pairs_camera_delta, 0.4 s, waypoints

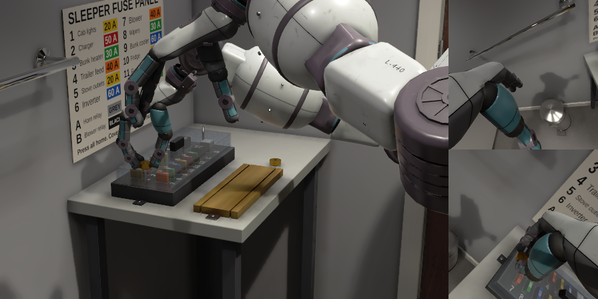R -161 19 1541, 1 95 30, -98 -5 18, 17, tips 22 40 152, 33 78 154, 9 76 153. L -61 -57 1153, 0 95 31, 100 -1 1, 119, tips 21 13 152, 30 -130 154, 6 -130 154. Base. Camera 1408, -1 -95 -31

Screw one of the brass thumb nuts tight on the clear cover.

R: position x=-2 y=+1 z=+1 rotation rx=+0.7 ry=+45.6 rz=+15.1 grip=-15 thumb thumb_x=+3 thumb_y=+26 thumb_z=-9 index index_x=-2 index_y=-13 index_z=-4 middle middle_x=+0 middle_y=-8 middle_z=-4 | L: position x=-1 y=+1 z=-1 rotation rx=+0.0 ry=+0.0 rz=-0.1 | base forward=+0 left=+0 turn_left=+0.0
